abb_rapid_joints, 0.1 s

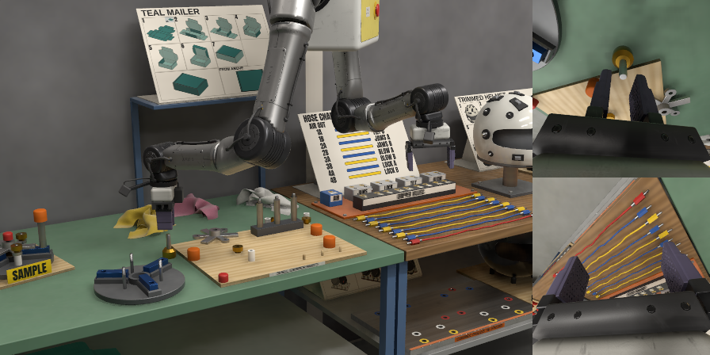R joints -4 -2 -139 106 3 -110 35, -253 -1 222, -4 -4 -100, 96 26 -5, 94. L joints 3 26 -24 90 25 -82 39, 385 279 95, 0 0 -100, 30 -95 0, 26. Torso joints 603. Base. Camera -420 1914 672, 30 -92 -25, -95 -30 -2
T_ROB_R: MoveAbsJ [-3.5,-2.2,-139.3,106.4,3.1,-110.1,35.4], vmax, fine, tool0;
T_ROB_R: g_MoveTo 94.0;
T_ROB_L: MoveAbsJ [2.7,25.6,-23.9,89.9,24.6,-82.3,39.0], vmax, fine, tool0;
T_ROB_L: g_MoveTo 26.4;
Set_torso [603.2];
Set_base [0.0,0.0,0.0];

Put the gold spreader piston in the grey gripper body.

T_ROB_L: MoveAbsJ [2.8,25.0,-24.3,89.3,24.2,-82.0,39.2], vmax, fine, tool0;
Set_base [0.1,0.1,0.0];
